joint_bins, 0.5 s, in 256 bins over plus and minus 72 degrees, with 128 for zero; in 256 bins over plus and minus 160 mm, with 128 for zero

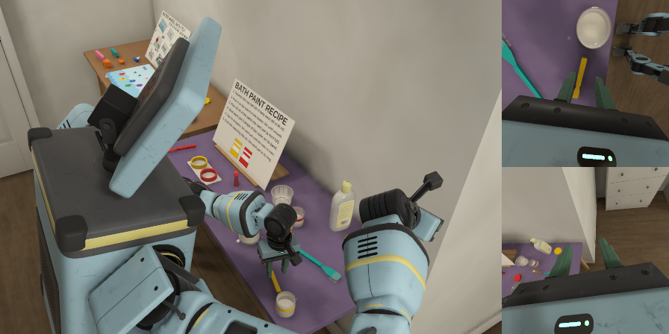R joints 133 66 -107 114 69 -53 -134, 560 -307 487, 80 16 -57, 21 -98 1, 50. L joints 52 4 -59 87 37 -105 138, 407 -6 90, -1 1 -100, -97 23 1, 35. Torso joints 500. Base. Camera -82 -708 1127, 39 69 -61, 87 -49 0

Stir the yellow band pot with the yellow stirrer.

128 128 128 128 128 128 128 115 127 127 127 121 126 135 124 81 128 128 128 128
